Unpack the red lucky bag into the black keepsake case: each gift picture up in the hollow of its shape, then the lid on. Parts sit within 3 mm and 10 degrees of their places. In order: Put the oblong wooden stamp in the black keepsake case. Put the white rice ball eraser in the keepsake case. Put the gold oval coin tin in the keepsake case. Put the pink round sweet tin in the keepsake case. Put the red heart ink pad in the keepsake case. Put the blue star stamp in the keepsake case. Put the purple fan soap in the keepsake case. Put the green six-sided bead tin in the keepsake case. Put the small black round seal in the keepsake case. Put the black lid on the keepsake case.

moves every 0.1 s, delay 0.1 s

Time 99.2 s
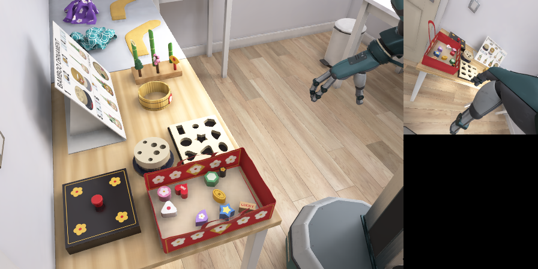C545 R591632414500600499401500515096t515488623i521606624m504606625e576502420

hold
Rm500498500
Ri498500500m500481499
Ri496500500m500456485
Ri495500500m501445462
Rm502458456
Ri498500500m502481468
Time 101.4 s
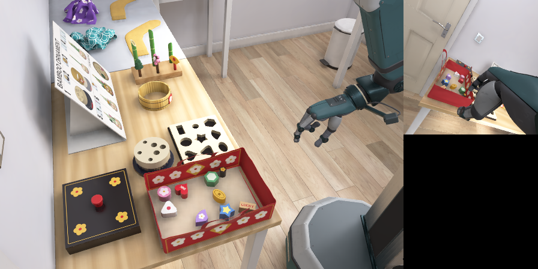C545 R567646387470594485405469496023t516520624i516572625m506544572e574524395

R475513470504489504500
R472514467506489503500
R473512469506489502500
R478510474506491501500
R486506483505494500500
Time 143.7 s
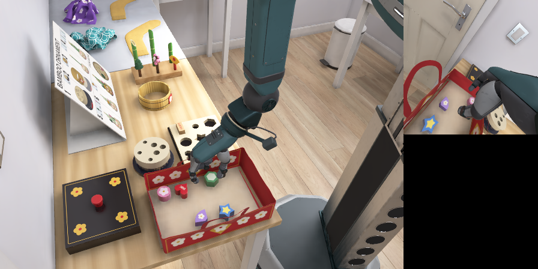C545 R500656363499599489403497477028t515517624i515577625m506544574e534519381

R463533506490516498500
R465531516491517499500
R468528523491517500500
R472525528492516500500
R476522529493515500500
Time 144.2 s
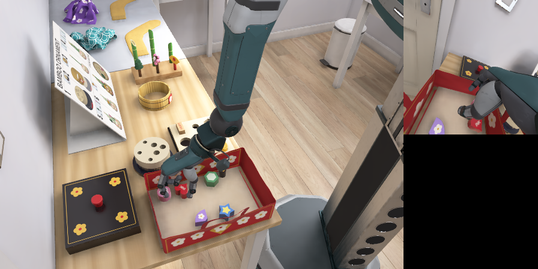C545 R481672367497596473400499507028t515517624i515577625m506544574e533539390

R482517526495512500500
R487513522497508501500
R491509519498506501500
R494506516499505500500
R496502510
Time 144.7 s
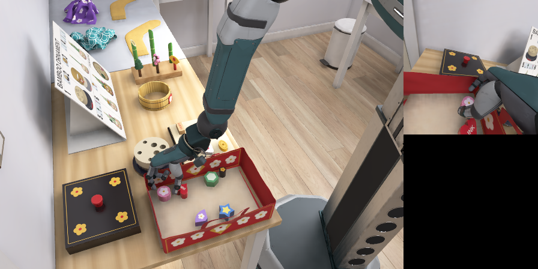C545 R474679376492594467403500523028t515517624i515577625m506544574e533547396

hold
R500500502
hold
hold
hold
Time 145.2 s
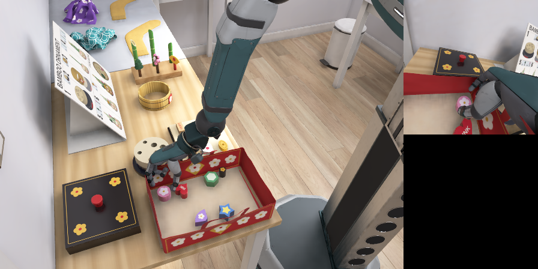C545 R473680379492594466403500525028t515517624i515577625m506544574e533548397

R500509500
R500517500
R500518501500500501500
R500514501
R501508501
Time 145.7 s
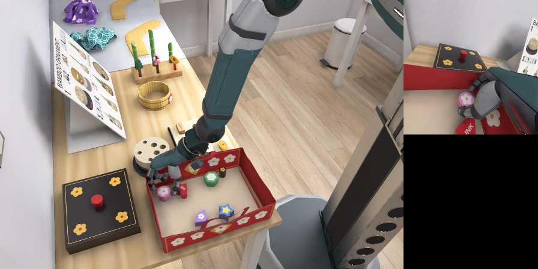C545 R473686379491594467403500525028t515517624i515577625m506544574e535554398

hold
hold
Rt500506500i499496500
Ri500496500
Ri500495500
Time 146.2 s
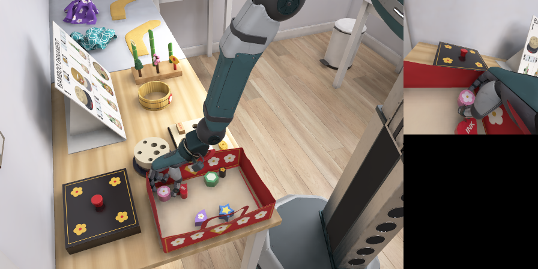C545 R473687379491594467403500525025t515520624i515575625m506544574e536557398

Rt500505500i500495500
Rt500502500i500498500
Rt501507499i501494499m500500498
Rt501509498i501492498m500500497
Rm500500497
Ri501492499m500500497
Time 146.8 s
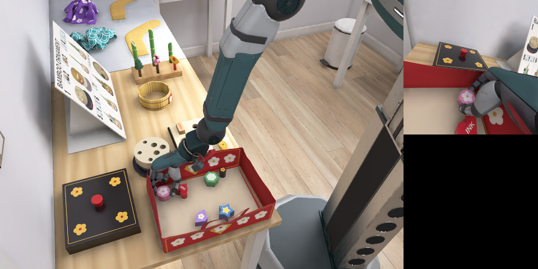C545 R473687379491594466403500525020t515523625i515572625m506544572e536556398

Rm500500497
Rm500500497
R500498499
R501490497m500500497
R504480493500498500500
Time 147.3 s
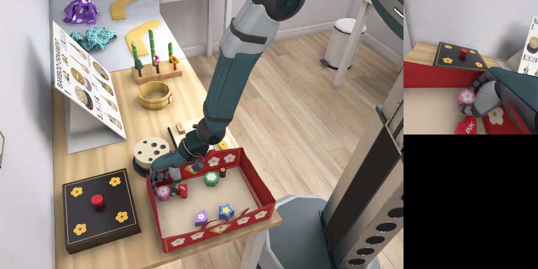C545 R473687379491594466403500525020t515523624i515572625m506544568e535555398

R511473484502495499500
R518470475503492499500m500501498
R522467470503490499500
R524464468503490499500
R524461469502490499500
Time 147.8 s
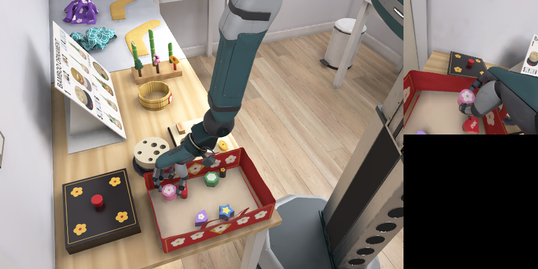C545 R481671369495595469401500513020t515523624i515572625m506545564e532534389

R522459471502491500500
R521456474502491500500
R520453479502493499500
R517452492501496499500
R512453506501499499500
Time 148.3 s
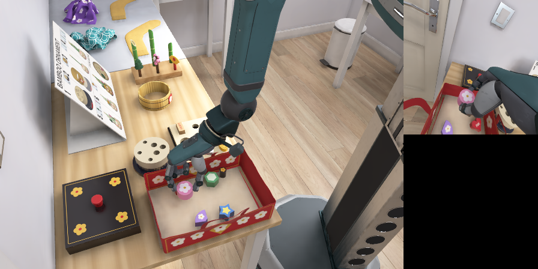C545 R492648357500596472400499498020t515523624i515572625m506545564e535509382

R505463524501504499500
R500476540500508499500
R496492549500511500500
R493503552500511500500
R493512552500512500500
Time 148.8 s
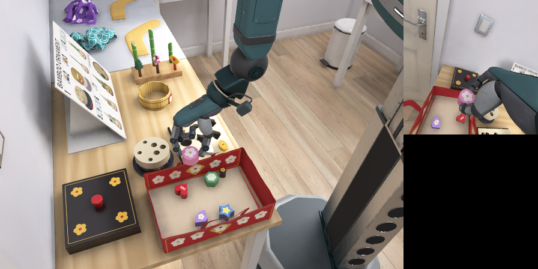C545 R493635375497596473401499510020t515523624i515572625m506545564e534498394

R493518552500512500500
R494522551500512500500
R495526550499512500500
R495529548499512500500
R496531546499512501500
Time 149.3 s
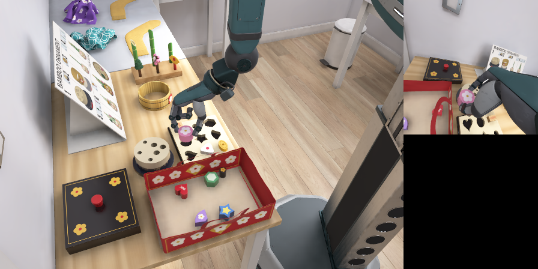C545 R489646401491596473405500532020t515523624i515572625m506545564e530510411

R498534544499512501500
R499537542499511501500
R499540538498511501500
R500541534498510502500
R501538527499508502500
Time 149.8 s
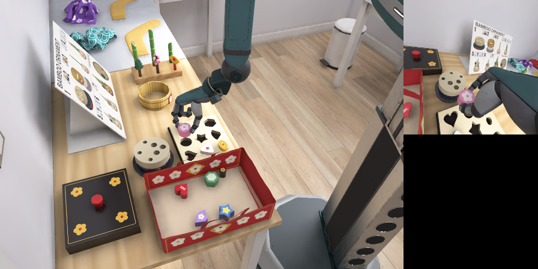C545 R488663420485595472413500549020t515523624i515572625m506545564e529526422

R501533519499506501500
R501527512499504501500
R501522508499503501500
R501512504
hold
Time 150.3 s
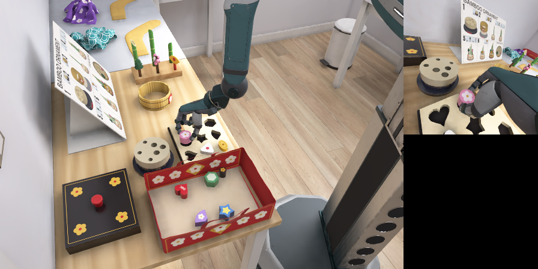C545 R488680428480594472419500558020t515523624i515572625m506545564e532544428

hold
R500500501
hold
R500503501
R500507501
R500509500
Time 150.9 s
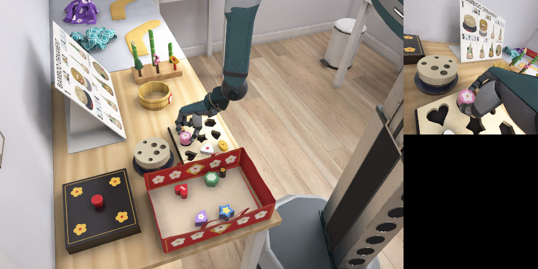C545 R488681429480594472419500558020t515523624i515572625m506545564e532546428

R501508500t500506499i500494499
R500505500t500502500i500498500
Rt500499500i500501500
Rt500497500i500503500
Rt500495500i500505500
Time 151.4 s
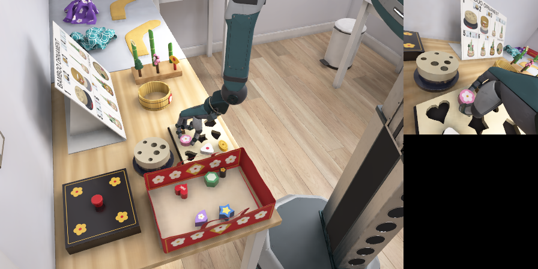C545 R488685429480594472419500558022t515522625i515574626m506545564e533549428

Rt500494500i500505500m500499504
Ri500502500m500500506
Rm500500506
Rt500499500m500500506
hold
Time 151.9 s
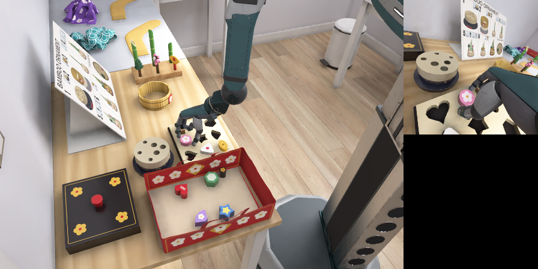C545 R488685429480594472419500558030t515516625i515578626m506544570e533549428

hold
R499488500501499501500m500500501
R498475498502498502500
R493468493504494503500
R487465487507491505500t500501500i500499500m500500501
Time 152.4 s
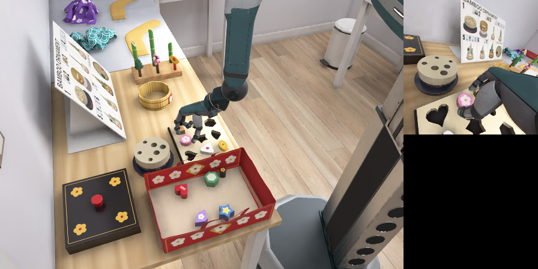C545 R487678428478594473417497556030t515516625i515578626m506544574e531541427

R482463479508488506500
R478462470508486505500
R477465462508485504500
R479469456507484504500
R483475451506484503500
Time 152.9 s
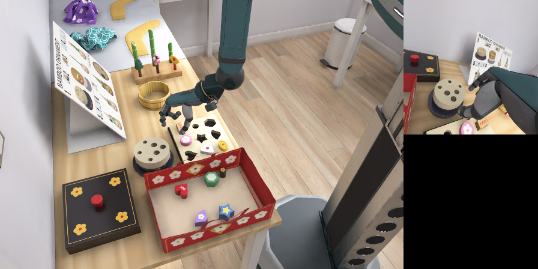C545 R477659415475595481407482533029t515517625i515577626m506544574e528526416

R485480448505485502500
R489487445505485501500
R492493443505484500500
R497499442505484500500
R501505442504485500500
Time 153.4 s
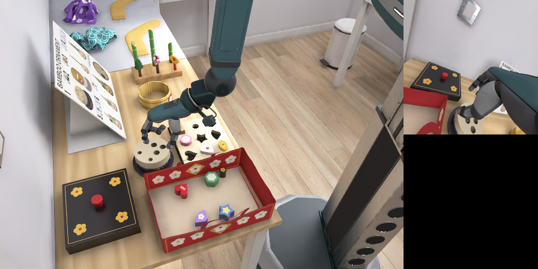C545 R470651387478596485403478503029t515517625i515577626m506544574e529521399

R507513445504486500500
R512520449504486499500
R517530460504488498500
R522537475504491497500
R523540500504496495500
